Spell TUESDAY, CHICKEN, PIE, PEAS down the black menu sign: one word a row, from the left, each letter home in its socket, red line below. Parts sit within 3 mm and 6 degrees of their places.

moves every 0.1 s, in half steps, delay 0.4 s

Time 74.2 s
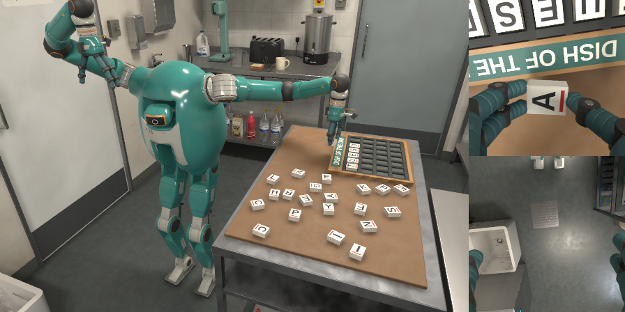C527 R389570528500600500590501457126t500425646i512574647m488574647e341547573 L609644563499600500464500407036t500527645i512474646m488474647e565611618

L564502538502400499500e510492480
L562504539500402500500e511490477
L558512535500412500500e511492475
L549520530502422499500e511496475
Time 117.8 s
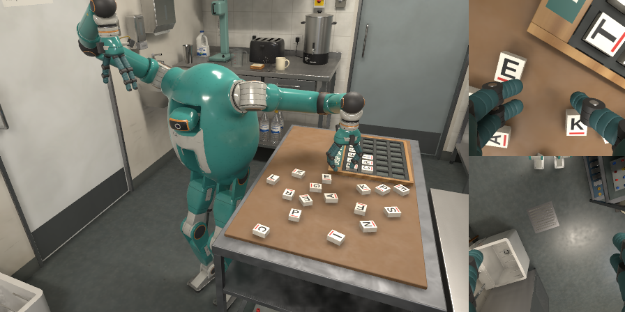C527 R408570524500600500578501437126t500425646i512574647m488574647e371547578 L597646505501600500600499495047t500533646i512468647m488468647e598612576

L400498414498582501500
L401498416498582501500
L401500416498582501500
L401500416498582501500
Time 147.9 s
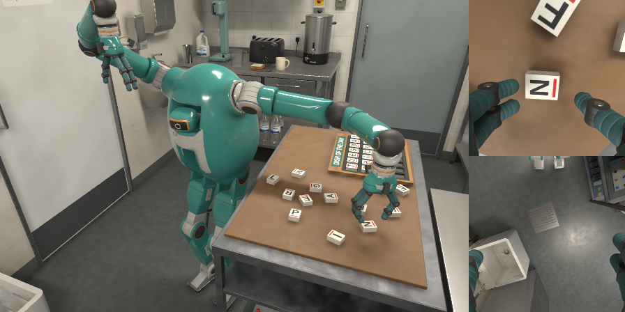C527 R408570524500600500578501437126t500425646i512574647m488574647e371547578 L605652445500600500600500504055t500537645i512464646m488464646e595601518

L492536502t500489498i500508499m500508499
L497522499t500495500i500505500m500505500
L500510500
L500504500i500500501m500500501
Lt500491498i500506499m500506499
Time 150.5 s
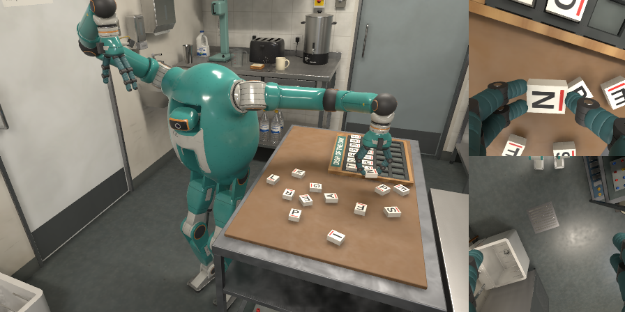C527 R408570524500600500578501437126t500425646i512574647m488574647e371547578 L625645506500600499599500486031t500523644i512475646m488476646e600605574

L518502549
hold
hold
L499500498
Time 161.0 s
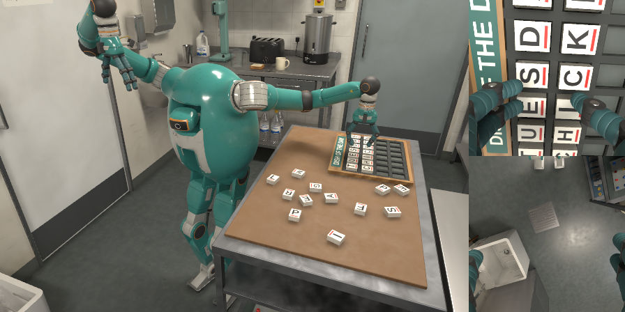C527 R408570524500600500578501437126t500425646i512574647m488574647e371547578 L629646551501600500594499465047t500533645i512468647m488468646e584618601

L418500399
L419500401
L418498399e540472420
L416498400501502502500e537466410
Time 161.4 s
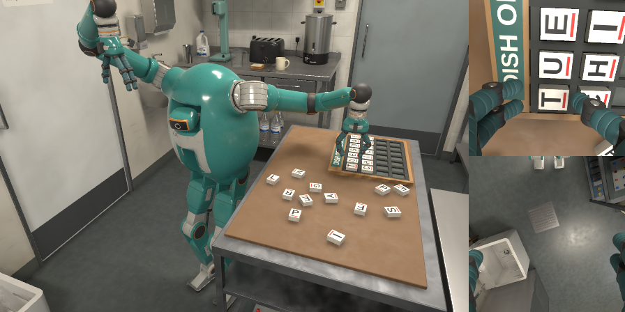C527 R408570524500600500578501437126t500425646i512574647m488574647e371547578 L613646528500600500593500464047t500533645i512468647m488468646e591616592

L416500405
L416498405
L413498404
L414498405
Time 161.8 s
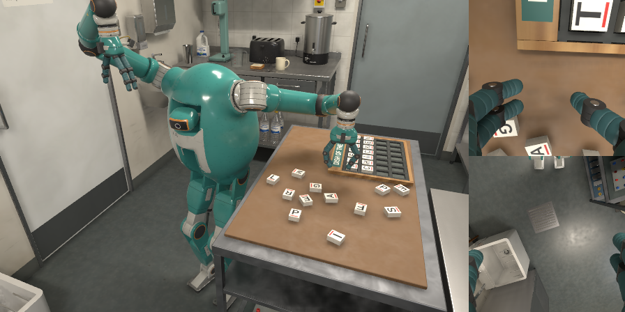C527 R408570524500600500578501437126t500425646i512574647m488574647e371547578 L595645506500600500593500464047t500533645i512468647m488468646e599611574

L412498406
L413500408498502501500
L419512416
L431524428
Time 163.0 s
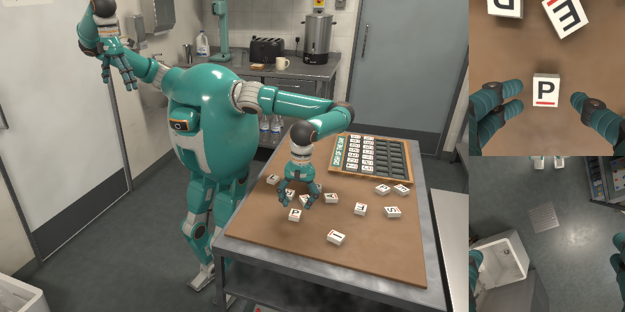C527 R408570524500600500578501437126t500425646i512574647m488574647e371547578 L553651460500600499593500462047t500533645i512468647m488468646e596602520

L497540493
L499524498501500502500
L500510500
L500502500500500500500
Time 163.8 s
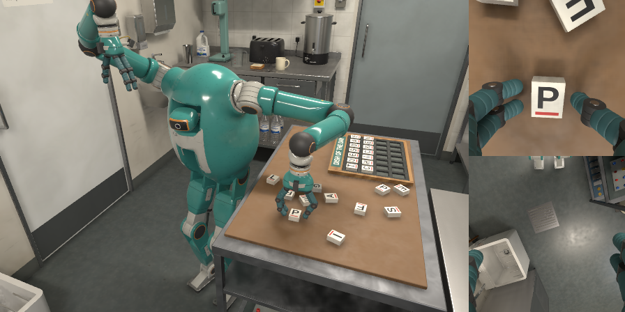C527 R408570524500600500578501437126t500425646i512574647m488574647e371547578 L552659459499600500593501462047t500533645i512468647m488468646e596604520

Lt500493498i500505499m500505499
Lt500498500i500503500m500502500
Lt500496500i500505500m500504500
Lt500497501
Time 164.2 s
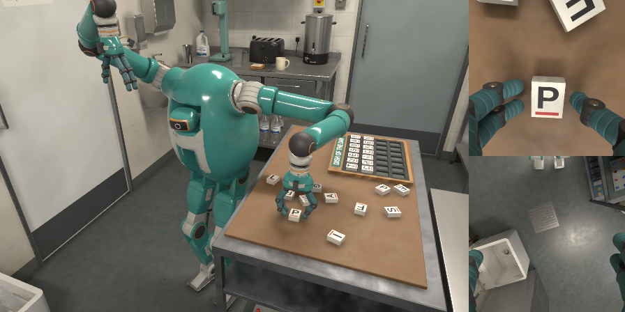C527 R408570524500600500578501437126t500425646i512574647m488574647e371547578 L552659459500600500593500462041t500529645i512471647m488472646e596604520

Li500504500m500504500
Lt500494498i500505499m500504499
Lt500487495i500510497m500509497
Lt500484494i500512496m500511497
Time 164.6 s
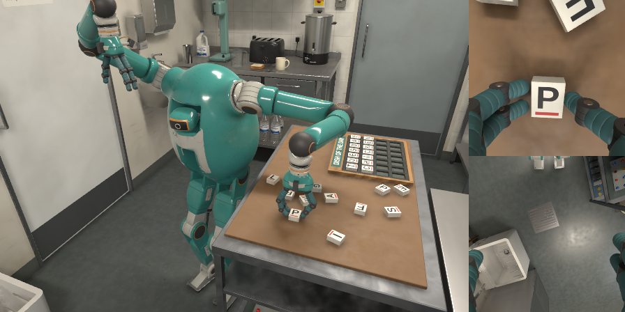C527 R408570524500600500578501437126t500425646i512574647m488574647e371547578 L552659459500600500593500462031t500524645i512476647m488476646e596604520

Lt500487495m500510497
Lt500487496
Li500511497
Lt500488496
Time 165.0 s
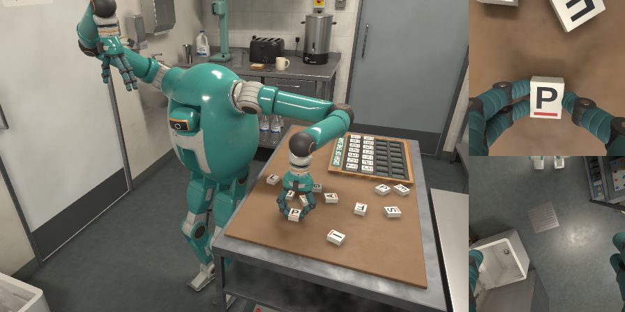C527 R408570524500600500578501437126t500425646i512574647m488574647e371547578 L552659459500600500593500462027t500522644i512478646m488478646e596604520

Li500510497m500509498
hold
Lt500489496
Lt500489497
L500498500i500509498m500508498
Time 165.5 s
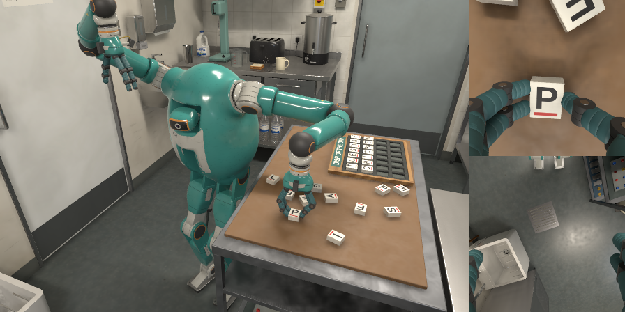C527 R408570524500600500578501437126t500425646i512574647m488574647e371547578 L552659459500600500593500462027t500522645i512478646m488478646e596604520

L500490500t500490497
L503480501500498500500
L512472508500494500500t500491497i500508498m500507498
L524466518500488500500
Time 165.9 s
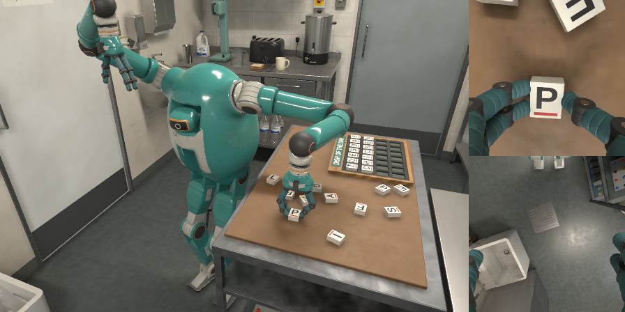C527 R408570524500600500578501437126t500425646i512574647m488574647e371547578 L552659459500600500593500462027t500522645i512478646m488478646e596604520

L542466529500480500500t500492498i500507498m500506499
L560468538502470499500
L578472550502460499500
L590476560500454500500t500493497i500506498m500505498
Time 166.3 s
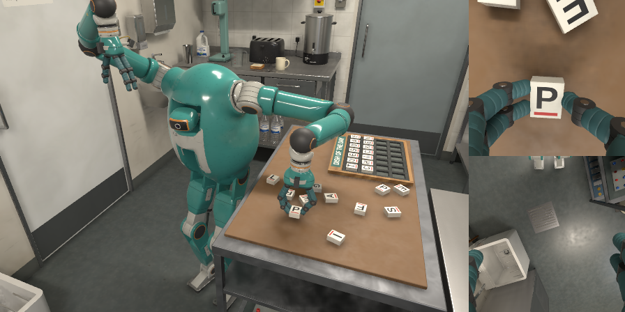C527 R408570524500600500578501437126t500425646i512574647m488574647e371547578 L554654460500600499594500465027t500522645i512478646m488478646e597604522

L600482568500450500500t500493498
L605486570502446499500t500494498i500505499m500504499
L607494569502446499500t500492498i500506499m500505499
L607500569502446499500t500491497i500507498m500506498
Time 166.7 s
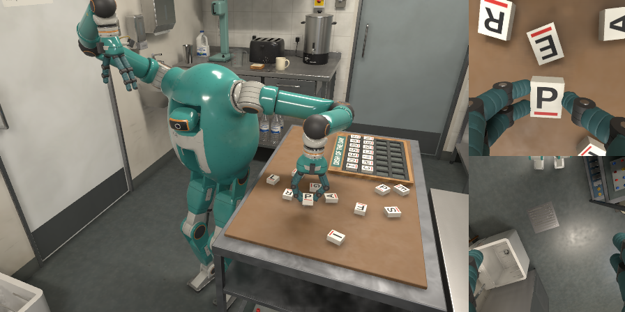C527 R408570524500600500578500437126t500425646i512574647m488574647e371547578 L568647469499600500599500489028t500522645i512478646m488478646e601607537

L607502569502446499500
L607500569502446499500i500508498
L607500569500444500500
L607502569500446500500
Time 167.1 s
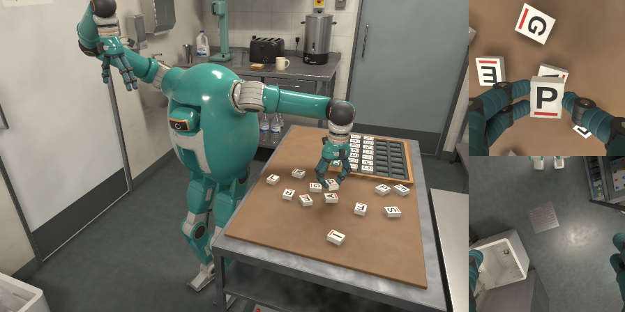C527 R408570524500600500578500437126t500425646i512574647m488574647e371547578 L590645484499600499596501528028t500522645i512477647m488477646e602610557

L609502568502446499500
L605502568502446499500
L595508562502450499500
L583514554500458500500
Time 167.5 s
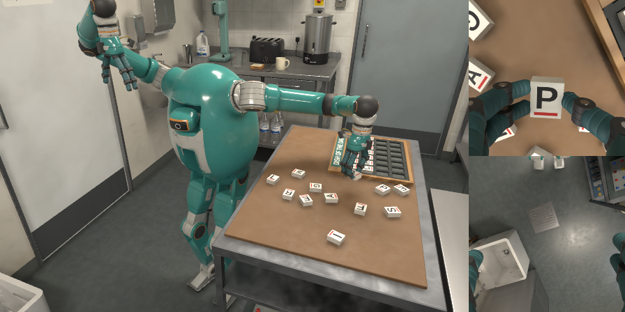C527 R408570524500600500578500437126t500425646i512574647m488574647e371547578 L613645500499600499577501564028t500522645i512478647m488478646e600609572

L562518539499470498500
L540520525501480497500
L518514511
hold
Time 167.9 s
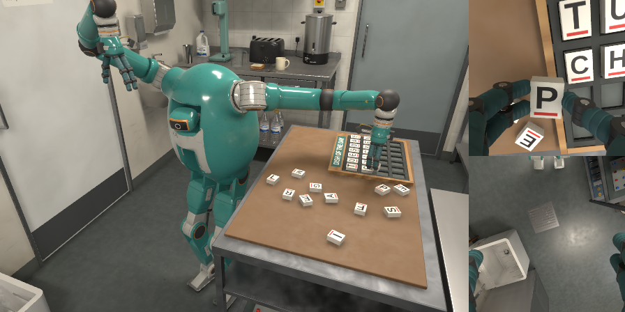C527 R408570524500600500578500437126t500425646i512574647m488574647e371547578 L634646514499600500547501588028t500522645i512478647m488478646e599607577

hold
hold
L503510496500498500500
L506520493
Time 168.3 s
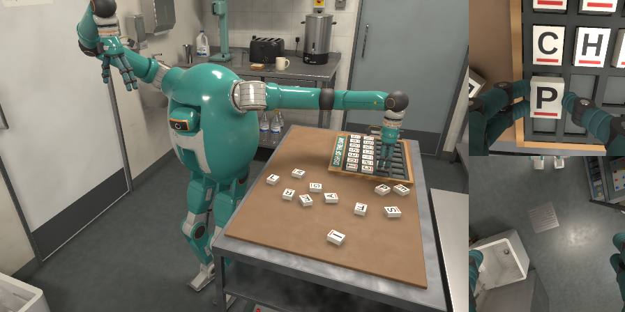C527 R408570524500600500578501437126t500425646i512574647m488574647e371547578 L642649519500600500536500593028t500522645i512478647m488478646e599608578

L506522493500498500500
L503518496
L500514500
L498510501e498514501
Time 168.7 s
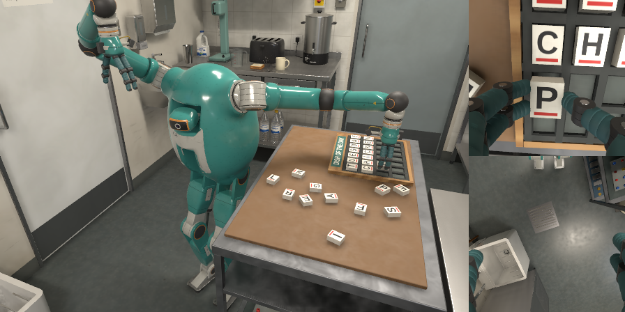C527 R408570524500600500578501437126t500425646i512574647m488574647e371547578 L642651519500600500535500594028t500522645i512478647m488478646e599609577

L500506500
L500504500
hold
hold
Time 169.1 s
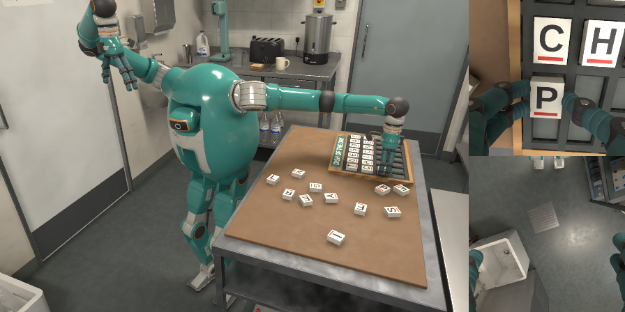C527 R408570524500600500578501437126t500425646i512574647m488574647e371547578 L643654518500600500535500594028t500522645i512478647m488478646e599611577

hold
Lt500494498i500506498m500505499
R500500500 Lt500498500i500502500m500502500
Lt500501500i500499500m500499500
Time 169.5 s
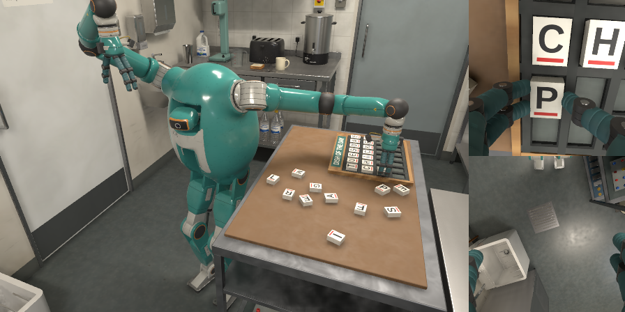C527 R408570524500600500578501437126t500425646i512574647m488574647e371547578 L643655518500600500535500594028t500522645i512478647m488478646e599611577

Lt500502500i500498500m500498500
L500492500t500503500i500497500m500496500
L500482500500502500500t500504500i500496500m500496500
L494474492500510500500t500507500i500492500m500494500
L485472483500522500500t500506500m500495500
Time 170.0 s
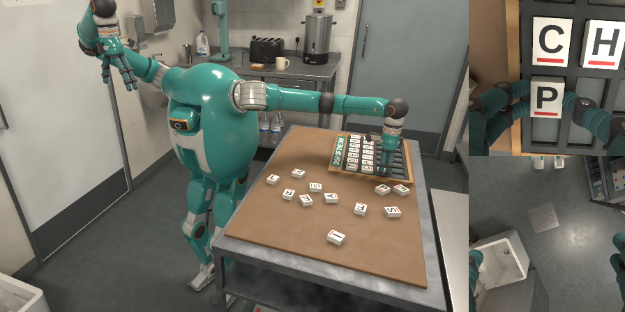C527 R408570524500600500578501437126t500425646i512574647m488574647e371547578 L643655518500600500535500594030t500524645i512477647m488477646e599611577

L475474470500538500500t500505500m500496500
L466476456500552500500
L456482443500568500500t500501500
L446488432497582499500e507496464
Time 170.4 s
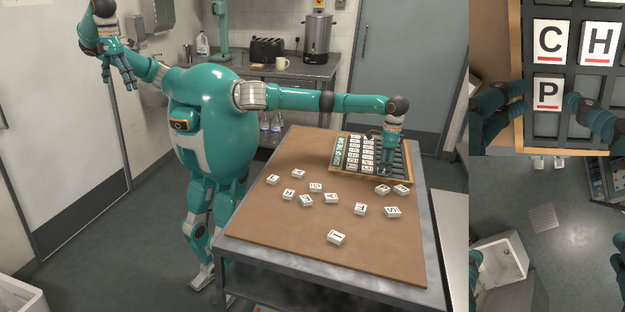C527 R408570524500600500578501437126t500425646i512574647m488574647e371547578 L642651517500600500539500592042t500530645i512471647m488471646e599609576

L440494424497590499500e508500456
L438498423498592501500e508496450
L437498421498594501500e508492446
L437500421499596498500e506492442
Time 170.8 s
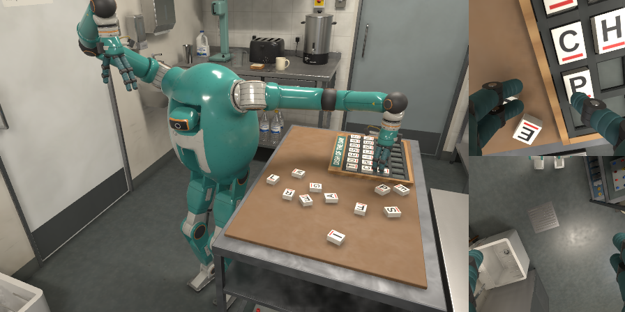C527 R408570524500600500578501437126t500425646i512574647m488574647e371547578 L634646507500600500574500567048t500533645i512468647m488469646e601606570

L437498421499596498500
L436498419498596501500
L437500421498596501500
L437500421497596499500
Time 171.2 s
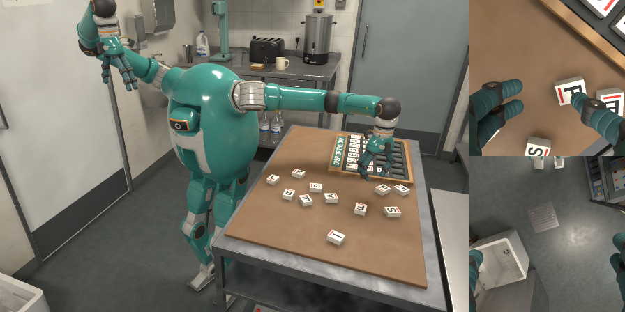C527 R408570524500600501578501437126t500425646i512574647m488574647e371547578 L621646490500600500600500504048t500533645i512468647m488469646e603605559

L437500421497596499500
L439498420498596501500
L439498420498596501500
L437498421497596499500
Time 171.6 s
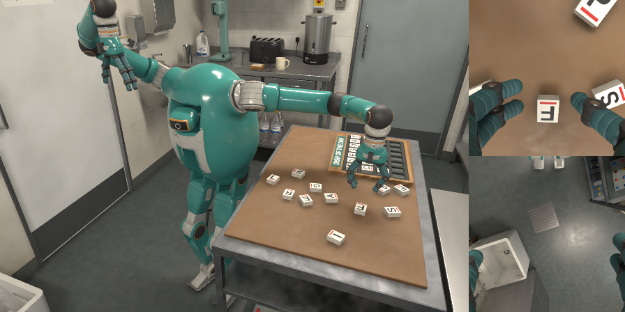C527 R408570524500600500578501437126t500425646i512574647m488574647e371547578 L607646472500600500578500437048t500533645i512468647m488469646e603602544

L437500421497596499500
L440502422497594499500
L445512429498586501500
L452524439498574501500
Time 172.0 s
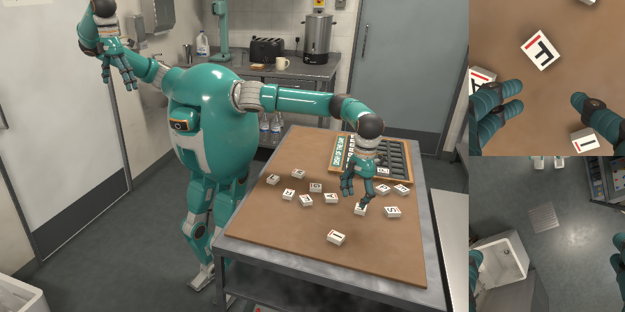C527 R408570524500600500578501437126t500425646i512574647m488574647e371547578 L594646455499600500517500402048t500533645i512468647m488469646e599598527

L464526455498556501500
L478520471498536501500
L489512485498518501500
hold
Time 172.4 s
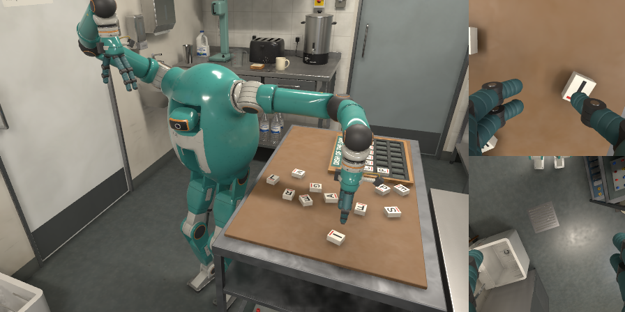C527 R408570524500600500578501437126t500425646i512574647m488574647e371547578 L581648439500600501453500412048t500533645i512468647m488469646e591593511

L500500500
hold
L500504500t500496500i500505500m500504500
L501522497t500492500i500508500m500507500
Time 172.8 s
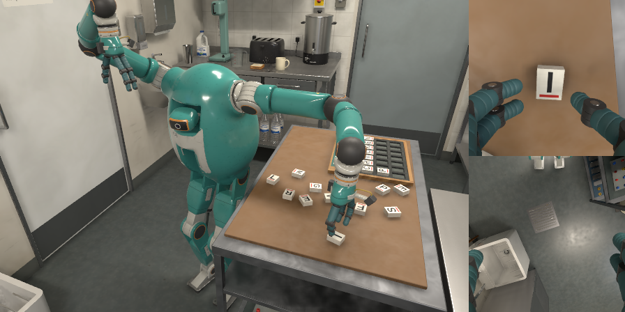C527 R408570524500600500578501437126t500425646i512574647m488574647e371547578 L577651434500600500434500425048t500533645i512468647m488469646e589592507

L502538495t500493499i500506499m500505500
L502536495t500498500i500503500m500502500
L501522497t500496500i500505500m500504500
hold
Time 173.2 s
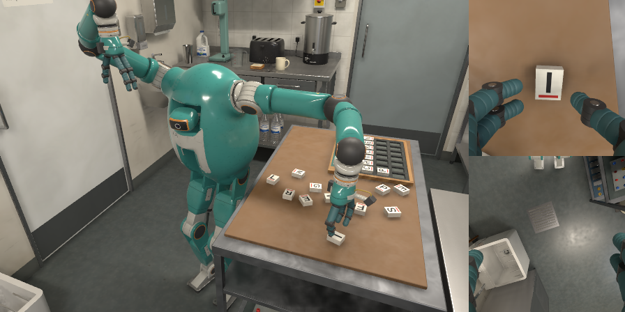C527 R408570524500600500578501437126t500425646i512574647m488574647e371547578 L577652433500600500434500425044t500531645i512470647m488470646e589592507

Lm500504500
Lt500493498i500506498m500505499
Lt500486495i500510496m500509497
Lt500486495i500511496m500509497
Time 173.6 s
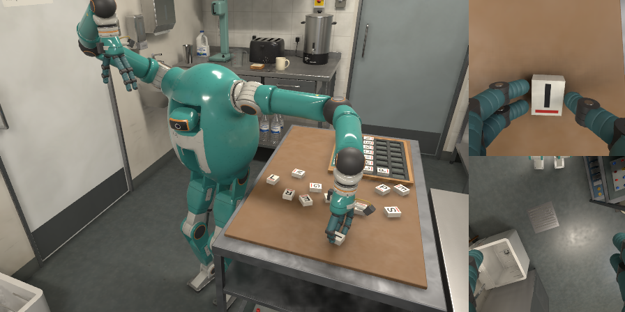C527 R408570524500600500578501437126t500425646i512574647m488574647e371547578 L577658433500600500434500425032t500525645i512476647m488475646e588593506

Lt500487496i500510497m500509497
L500492500m500509498
L501480502500498500500t500488497
L507470510500490500500i500509498m500508498
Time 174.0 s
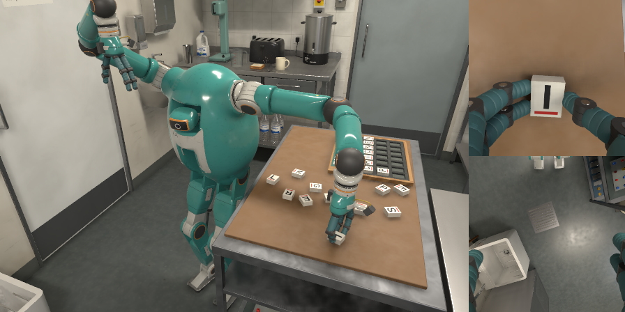C527 R408570524500600500578501437126t500425646i512574647m488574647e371547578 L577658433500600500434500425027t500522645i512478646m488478646e588593506

L516466521500480500500t500489497
L528466536500464500500t500491497i500508498m500507498
L537468551500448500500t500492497i500507498m500506498
L548472566502430499500t500493498m500505499
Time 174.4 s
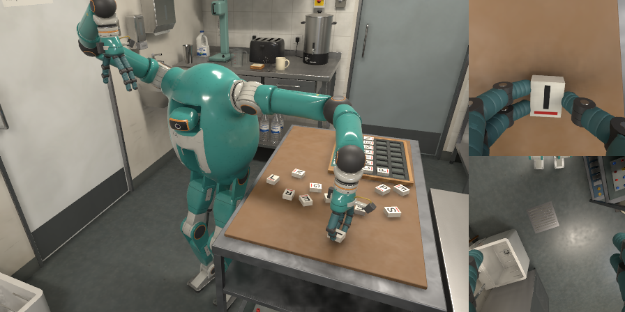C527 R408570524500600500578501437126t500425646i512574647m488574647e371547578 L578655434500600500436500423027t500522645i512478646m488478646e589593507

L556476578503418501500i500506499
L562482586503410501500t500494498
L566488589503406501500
L566494590503404501500m500505499
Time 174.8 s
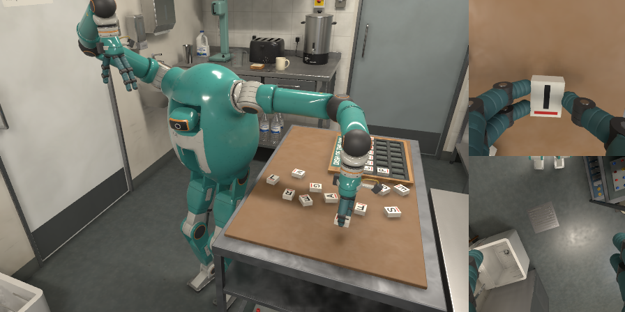C527 R408570524500600500578501437126t500425646i512574647m488574647e371547578 L585648444500600499469499405028t500522645i512478646m488478646e595595518

L566498590503404501500i500505498m500504499
L566502590503404501500t500494498
L565502591503404501500i500505499
L565502591503404501500i500505499
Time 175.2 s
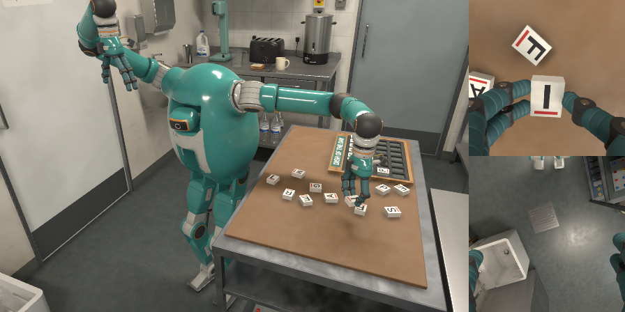C527 R408570524500600500578500437126t500425646i512574647m488574647e371547578 L599645463499600499536499407028t500523645i512478647m488478646e602599537

L566500590503404501500t500493498i500506499m500505499e497514574
L566500590503404501500
L566502590503404501500
L566502589503404501500
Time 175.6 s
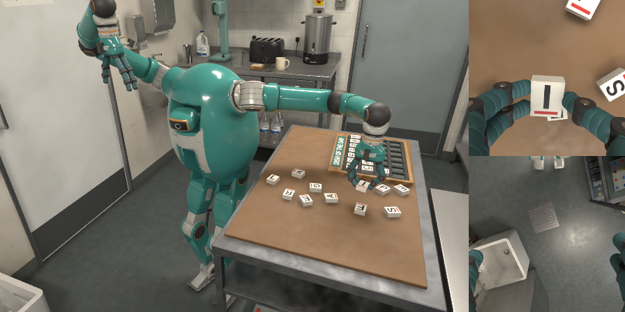C527 R408570524500600500578501437126t500425646i512574647m488574647e371547578 L613645483500600499588500453028t500523645i512478647m488477646e603602556

L566502589503404501500
L566502590503404501500e486506551
L566502589501406502500t500495499i500505499m500504499e485508544
L560510580501416502500e488508536
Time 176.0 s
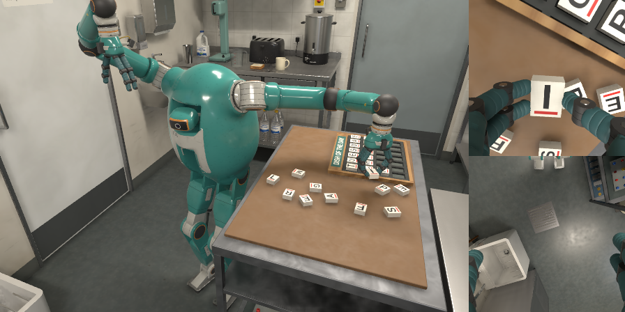C527 R408570524500600500578501437126t500425646i512574647m488574647e371547578 L627645502500600499597500523028t500523645i512478647m488477647e601604571

L553518570502426499500e489508529
L539520550502446499500i500504499
L524518533502464499500m500503499
L511512515500482500500t500495499
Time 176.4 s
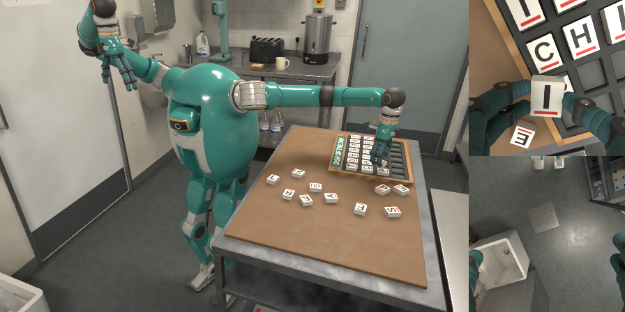C527 R408570524500600500578501437126t500425646i512574647m488574647e371547578 L641646521499600499561501579028t500523645i512478647m488477647e598605580

Lt500496499i500503499
hold
L500500500m500502499
L500502500
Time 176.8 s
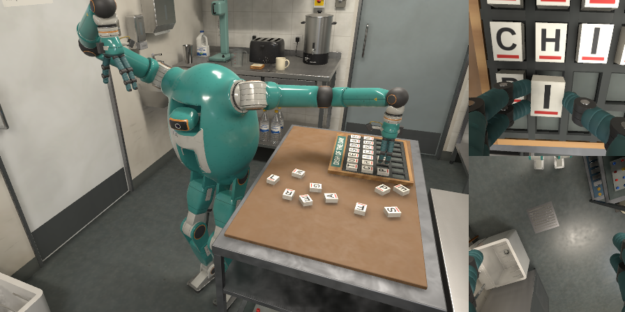C527 R408570524500600500578501437126t500425646i512574647m488574647e371547578 L647649530499600499535501594028t500523646i512478647m488477646e597607583

L502508499502498499500
L502514499t500495498i500504499m500503499
L501516497500498500500m500504499
L500516500t500494498i500506498m500505499
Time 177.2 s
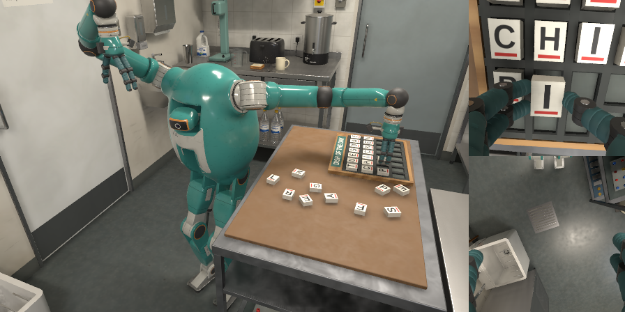C527 R408570524500600500578501437126t500425646i512574647m488574647e371547578 L647649530500600499535501594029t500523646i512478647m488477646e597607583

L500514500t500493498m500506499
L500512500t500492498i500507498
hold
L500504500
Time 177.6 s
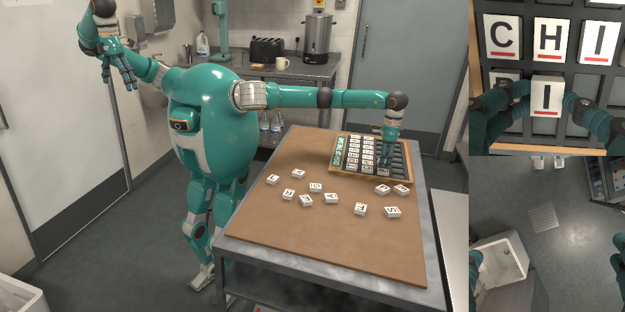C527 R408570524500600500578501437126t500425646i512574647m488574647e371547578 L647653529500600500534500594028t500523645i512478647m488477646e597608583

hold
hold
Lt500493498i500505499m500505499
hold
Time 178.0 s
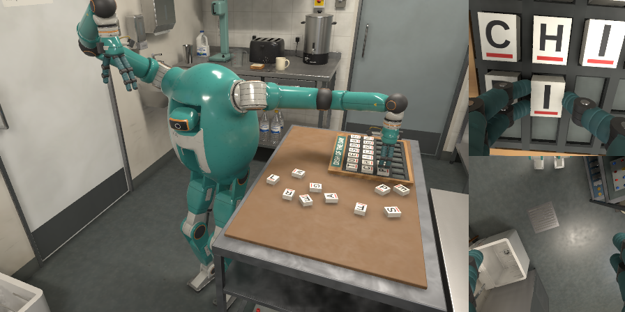C527 R408570524500600500578501437126t500425646i512574647m488574647e371547578 L647654529500600500534500594028t500523645i512478647m488478646e597609583

Lt500495499i500504499m500503499
Lt500498500i500501500m500501500
Lt500501500i500499500m500499500
Lt500502500i500498500m500498500
Lt500503500i500496500m500496500
L499496498
L499492498
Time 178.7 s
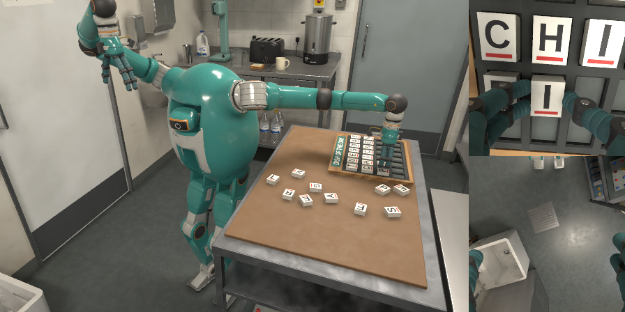C527 R408570524500600500578501437126t500425646i512574647m488574647e371547578 L647654529500600500534500594029t500524646i512478647m488477647e597609583

L499486498i500497500m500497500
L500482500
L500486500i500499500m500500501
Lm500501500
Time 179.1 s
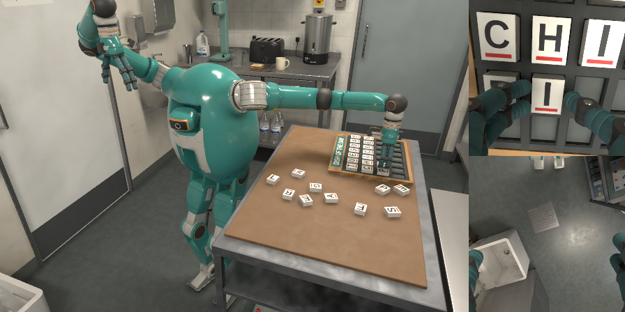C527 R408570524500600500578501437126t500425646i512574647m488574647e371547578 L647654529500600500534500594034t500527646i512475647m488475646e597609583

hold
hold
L490488493500504500500t500506500i500495500m500494500
L475478485500510500500
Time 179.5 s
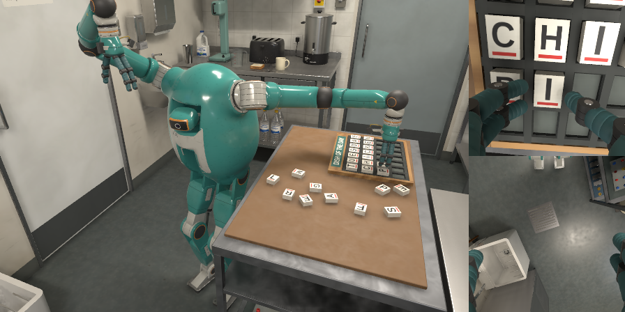C527 R408570524500600500578501437126t500425646i512574647m488574647e371547578 L647651529500600500534500594037t500527646i512473647m488473647e597607583

L454476473500516500500e498500501
L437480463500522500500i500498500e498508501
L417488450500530500500
L403496444500534500500
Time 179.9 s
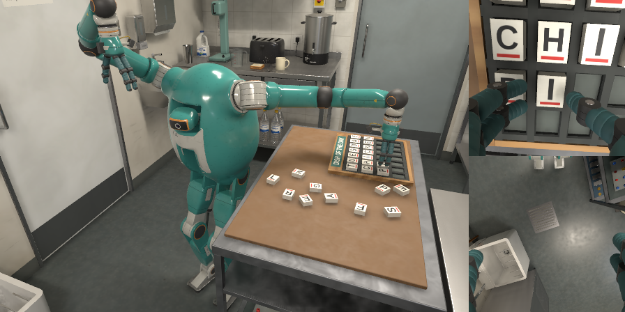C527 R408570524500600500578501437126t500425646i512574647m488574647e371547578 L645649528500600500537500593044t500531646i512470647m488470647e597606583

L393500437501538502500
L387500433501540502500
L386500432499540503500e512516455
L386498432498540501500e513516443
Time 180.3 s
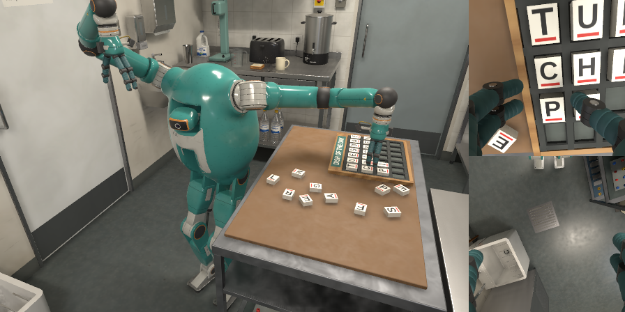C527 R408570524500600500578501437126t500425646i512574647m488574647e371547578 L628646517501600500555500583047t500533646i512468647m488468647e597608583

L389498432500540500500
L387500433501540502500
L386500432499540503500
L389500432498540501500
